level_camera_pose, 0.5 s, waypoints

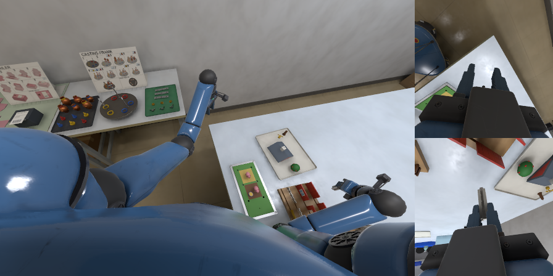R 618 654 145, 33 85 40, -78 1 63, 15. L 13 599 568, 5 99 11, 53 -12 84, 36. Base. Camera 850, 0 85 53, 100 0 0
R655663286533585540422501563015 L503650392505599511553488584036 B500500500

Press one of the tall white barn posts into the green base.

R616676314513585551403500524000
